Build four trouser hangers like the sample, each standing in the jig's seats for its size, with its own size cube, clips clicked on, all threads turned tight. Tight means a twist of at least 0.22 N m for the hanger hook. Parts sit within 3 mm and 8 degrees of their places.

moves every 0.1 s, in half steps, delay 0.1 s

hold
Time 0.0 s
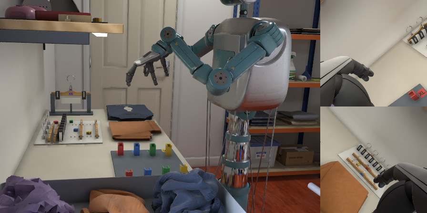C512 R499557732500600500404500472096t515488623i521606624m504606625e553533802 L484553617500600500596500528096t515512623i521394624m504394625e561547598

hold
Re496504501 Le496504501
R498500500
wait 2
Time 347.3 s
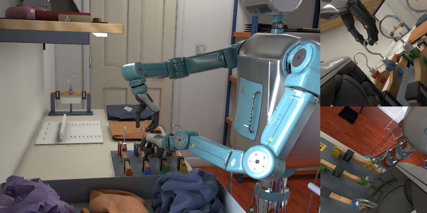C512 R488593584470595503595530491024t515527625i523566625m506567626e522539636 L492615562461586534565552445000t521455580i517452624m506457575e576586480

R501506494500624500500e521516536
R499500492500624500500 Li501509497
R495500493500624500500m500499500
R493500493500624500500 Li501508497
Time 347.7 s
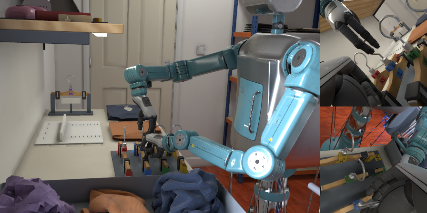C512 R489595584482595525556530423025t515527625i523566625m506567626e526543642 L492615562461586533565551445000t521456580i517453624m506457575e576587480

R493500495500626500500 Li501507497
R494500497500626500500m500498499
R492500497498624500500
R492502499498624500500 Li501508497
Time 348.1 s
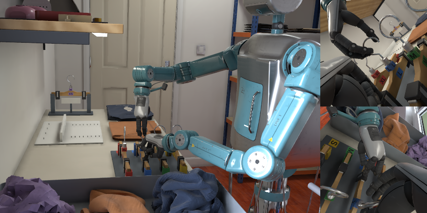C512 R488595583508595530475531408025t515527625i523566625m506567626e531545648 L492615562461586533565551445000t521456580i517453624m506457575e576587480

R492502501500624500500t500501499
R492500501500624500500
R492500503500626500500e496514482 Li501506498
R495500505500626500500e489508475
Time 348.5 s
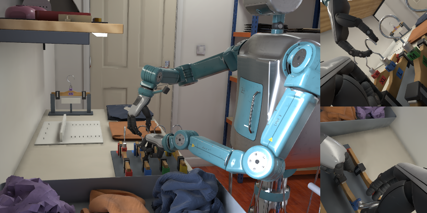C512 R488595583527595512413530461024t515527624i523566625m507567625e533548649 L492615562461586533565551445000t521456580i517453624m506457575e576587480

R495500505500624500500
R497502506500624502500t501501500m500498499
R499502506502610500500e481506464 Li500505498
R498496500502526500500
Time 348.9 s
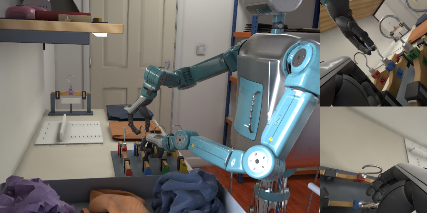C512 R487595583528595489411530534024t514527624i523566625m506566625e531551643 L492615562461586533565551445000t521456580i517453624m506457575e576586480

R497490494500436500500m500499500
R501474494500386500500m500500501e508464543 Li500505498
R503458494500376498500m500501501e507462541 Li500504498
R503456494500376498500
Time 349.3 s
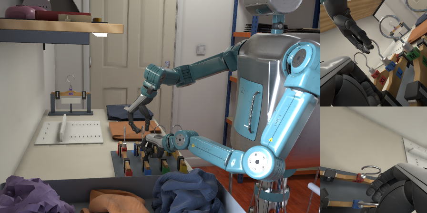C512 R487593583528596493408529524023t515528624i523566625m507565625e530547645 L493615562461586533565551445000t521456580i517453624m506457575e576587480

R505466495500376498500t500499500m500501500
R506480499498376500500 Li500503499
R506492499498376500500
R504500501500376500500
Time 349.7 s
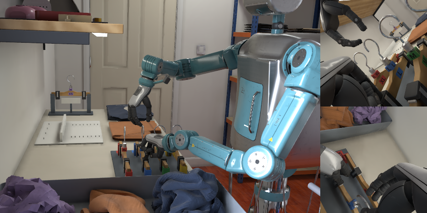C512 R488585583524595518423530443024t515527624i523566625m507566625e530541651 L493615562461586533565551445000t521456580i517453624m506457575e576587480

R504500501500376500500
R504502503500374500500 Li500504498
R505502505500374500500
R503502506500376500500e476488467 Li500503498
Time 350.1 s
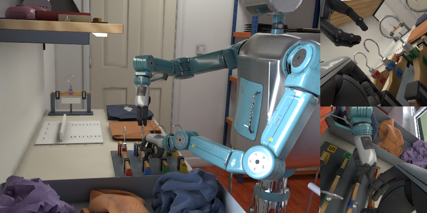C512 R489585583501595530496530405024t515527624i523566625m507566625e528540648 L493615562461586533565551445000t521456580i517452624m506457575e576587480

R501500506500376500500 Li500504498
R499502508500376500500e475482463
R499510508502374500500e479486462 Li500503498
R497530508502374500500e483498462 Li500503498
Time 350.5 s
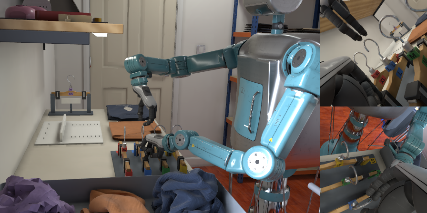C512 R488585584478595520572530437024t515527624i523566625m507566625e524537641 L493615562461586533565551445000t521456580i517453624m506457575e576587480

R495546505500384500500e488508467 Li500502499
R496536502500426500500 Li500501499
R498514500500470500500
Li499500499
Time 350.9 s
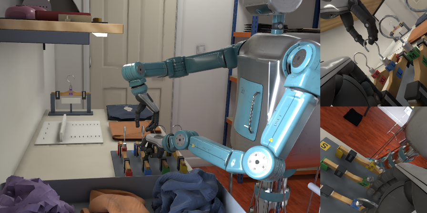C512 R488592585470595499595530504024t515527624i523566625m507566625e521538635 L493615562461586533565551445000t521456580i517453624m506457575e576587480

R498500500 Li499500499
Li499499499
R498504500500514500500 Li499499500
R500510498500538500500 Li499498500
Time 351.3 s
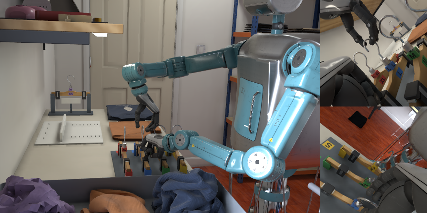C512 R488592585470595499595530505024t515527624i523566625m507566625e521537635 L493615562461586533566551444000t521456580i517452624m506457575e576587480

R500514498500556500500 Li499498500
R500516498500562500500 Li499498500
R500512498500576500500 Li499497500
R501508496500598500500
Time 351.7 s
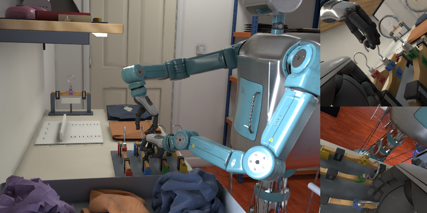C512 R488595585472595511590530468024t515527624i523566625m507566625e522540637 L493615562461586533566551444000t521456580i517451625m506457575e576587480

R499502494500616500500e521506538 Li498497500
R497500492498624500500 Li498497500
R495500493498624500500 Li498496500
R495502495500624500500t501501501
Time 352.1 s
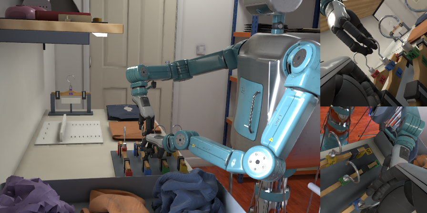C512 R488595584488595528537530412025t515526624i523566625m507567625e526542643 L493615562461586533566551444000t521456580i517451625m506457575e576587480

R493500495500624500500
R494500497500624500500
R492502499498624500500t501502500 Li498496500
R492502499498626500500
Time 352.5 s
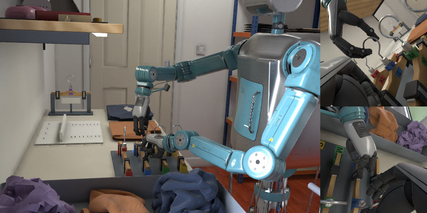C512 R488595583514595527455531416025t514526625i523566625m507567625e531543650 L493615562461586533566551444000t521456580i517450625m506457575e576587480

R492502501500626500500m499499500e502508498
R492500501500626500500
R492500503500624500500t502502499 Li498496500
R493502505500624500500
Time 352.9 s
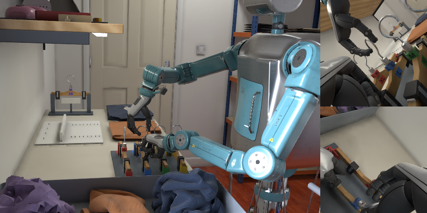C512 R488595583529595506406530482024t515527625i523566625m506567626e532546649 L493615562461586533566551444000t521456580i517450625m506457575e576587480

R493502507500626500500m500499499
R495502507500626502500e485516458
R499498504500572502500e485492480 Li498496500
R498494498500476500500t501500500
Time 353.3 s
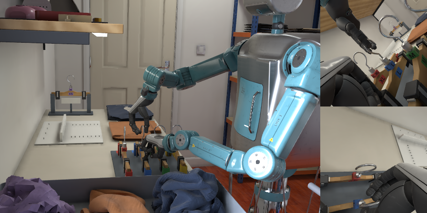C512 R487595583523596481425530559023t515528624i523566625m506566625e529550642 L493615562461586533566551444000t521456580i517450625m506457575e576587480

R499484496500404498500
R501466494500378500500t500499500
R503456494500376500500t499499500
R503458496500376500500
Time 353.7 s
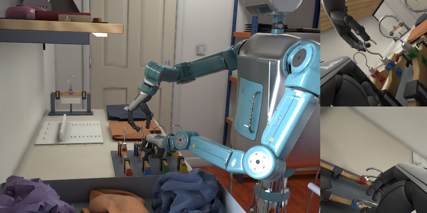C512 R487590582529596499404529503023t516528624i523566625m506566625e530545647 L493615562461586533566551444000t521456580i517450625m506457575e576587480

R504472498500376498500
R504488499500376498500
R504498501500376500500
R506502501498376500500
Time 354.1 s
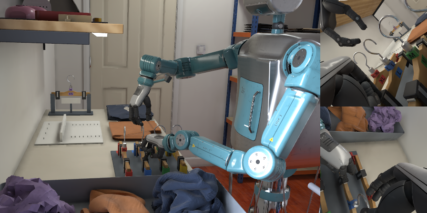C512 R488585583520595523437530428024t515527624i523566625m506566625e530540651 L493615562461586533566551444000t521455580i517450625m506457575e576587480

R504502501498374500500
R503500506500374500500
R503500506500376500500
R503502508502376500500e475486465
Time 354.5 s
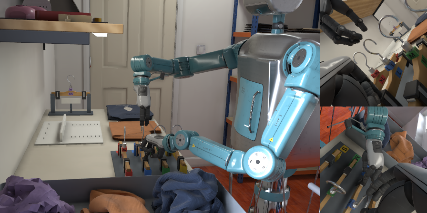C512 R489585584494595529517530406024t515527624i523566625m506566625e528539648 L493615562461586533566551444000t521455580i517450625m506457575e576587480

R501504508502376500500e473480463
R497506508500374500500e475484461
R497520506500374500500e481494462 Li499496500
R495540507500376500500
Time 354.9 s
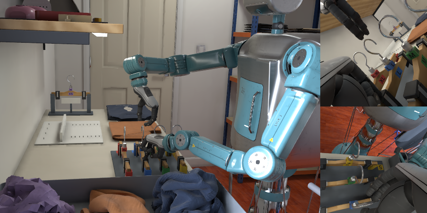C512 R488586585474595514584530454024t515527624i523566625m506566625e523536641 L493615562461586533566551444000t521455580i517449625m506457575e576587480

R495542505500404500500
R496524502500450500500
Li499496500
Li499496500
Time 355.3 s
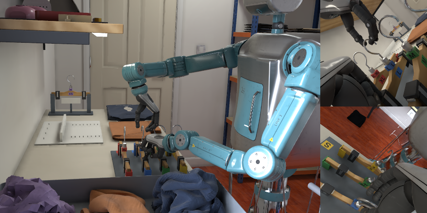C512 R488592585470595498595530505024t515527624i523566625m506566625e521537635 L493615562461586533566551444000t521455580i517449625m506457575e576586480

Li499496500
R498504500500508500500 Li499496500
R500514498500548498500 Li499496500
R499524496500594498500 Li499496500
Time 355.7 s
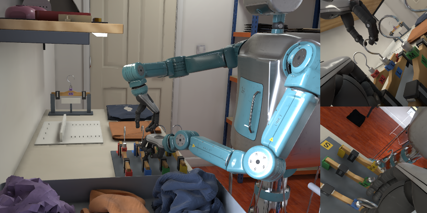C512 R488592585470595500595530500024t515527624i523566625m506566625e521537635 L493615562461586533566551444000t521455580i517449625m506457575e576586480

R499518494500618500500 Li499497500
R499508494500624500500e519510538
R499502494500624500500e521504542
R497502494500624500500m500500501
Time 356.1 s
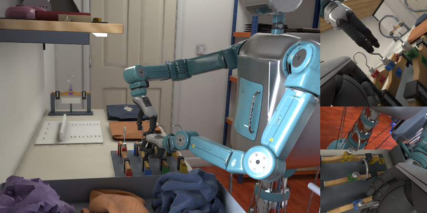C512 R488595584477595520572530437024t515527624i523566625m506566625e525541640 L493615562461586533566551444000t521455580i517449625m506457575e576587480

R495502495498624500500
R493500495498624500500
R492502497498624498500m501501500
R492502497498626500500
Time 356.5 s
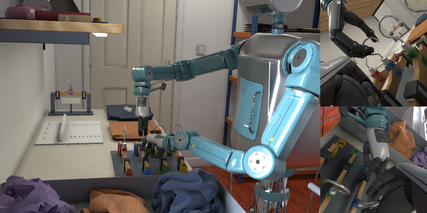C512 R489595584501595530496530405024t515527624i523566625m506566626e530542648 L493615562461586533566551444000t521455580i517450625m506457575e576587480

R492502499500626500500
R492502501500624500500e504506503
R492502501500624500500t501501501e499508494
R492502503500624500500t502501501m499499500
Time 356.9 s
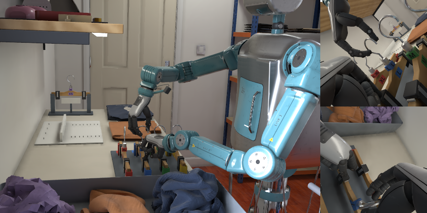C512 R488595583525596515418529452025t514527624i523566625m507567625e532544651 L493615562461586533566551444000t521455580i517450625m506457575e576587480

R493502505498626500500
R495502505498626500500t502501500
R495502507500626500500
R497500506502608500500e481508462
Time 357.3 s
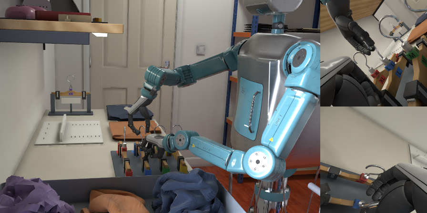C512 R487595583527596489411529534024t515527625i523566625m506567625e531548646 L493615562461586533566551444000t521455580i517450625m506457575e576586480

R498498502502526500500t501501499e487480496
R499490496500436500500
R501474494500386500500
R503460494500376500500t499499500
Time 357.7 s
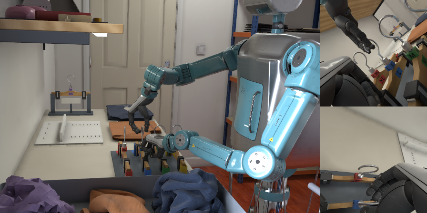C512 R487594583527596490411529535022t516528624i523566625m506566625e529547644 L493615562461586533566551444000t521455580i517450625m506457575e576586480

R501458494500376498500
R503464496498376498500
R504480499498376498500
R504492501500374500500
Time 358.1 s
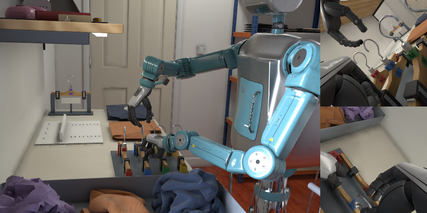C512 R488586582527596512412530462023t515528624i523566625m506566625e530540651 L493615562461586533566551444000t521455580i517450625m506457575e576586480

R504500501500374500500
R504500501500376500500
R504500503500376500500
R505502505500376500500
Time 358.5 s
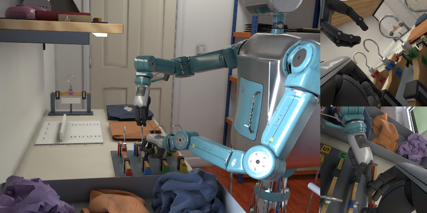C512 R489585583508595529475530408023t515528624i523566625m506566625e529538650 L493615562461586533566551444000t521455580i517450625m506457575e576586480

R503502506500376500500
R501502506500374500500e473484461
R499504508500374500500
R497510508500376500500
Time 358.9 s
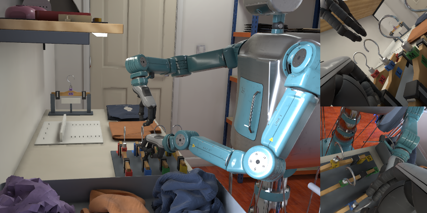C512 R489585584480596522565530430023t515528624i523566625m506566625e525537643 L493615562461586533566551444000t521455580i517449625m506457575e576586480

R495530507500376500500e481498460
R495546507502384500500e486502466
R495536505502424500500 Li499497500
R496514502500470500500 Li499497500
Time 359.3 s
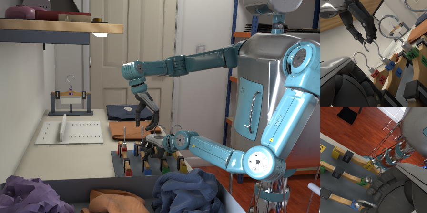C512 R488592585471596500596529501023t515528624i523566625m506566625e521536636 L493615562461586533566551444000t521455580i517449625m506457575e576587480

R498502500 Li499497500
Li499497500
Li499497500
R500508498500528500500 Li499497500
R501518496500574500500 Li499497500
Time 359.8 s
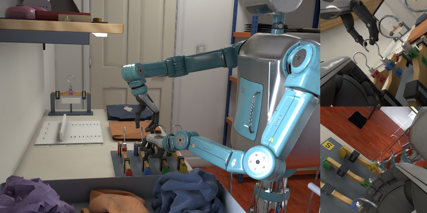C512 R488592585471596499595529506023t515528624i523566625m506566625e521537635 L493615562461586533566551444000t521455580i517449625m506457575e576587480

R501520496500610500500 Li499497500
R499512494498624500500 Li499497500
R499504494498624500500e521506542 Li499497500
R497502494500624500500 Li499497500
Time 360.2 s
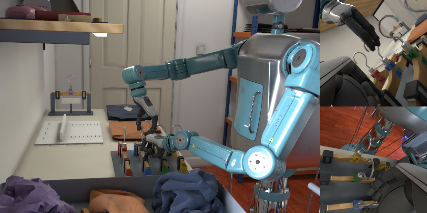C512 R488595584476595517578530445023t515528624i523566625m506566625e524540640 L493615562461586533566551444000t521455580i517449625m506457575e576587480

R495500495500624500500 Li499497500
R495500495500624500500 Li499497500
R493500495500624500500 Li499497500
R494502497498624500500 Li499497500
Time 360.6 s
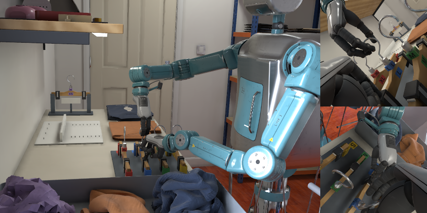C512 R489595584497595530507530405024t514527624i523566625m506566625e529541648 L493615562461586533566551444000t521455580i517449625m506457575e576587480

R492502499498626500500t502500500 Li499497500
R492500499498626500500 Li499497500
R492500501500624500500t502501500e499508496 Li499497500
R492502501500624500500e494510487 Li499497500
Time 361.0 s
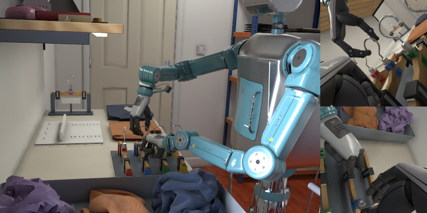C512 R488595583519595523438530428024t514527624i523566625m506567625e532543651 L493615562461586533566551444000t521455580i517449625m506457575e576587480

R492502503500626500500 Li499497500
R495502505500626500500 Li499497500
R495502505500626500500 Li499497500
R497502506500624500500e484522456 Li499497500
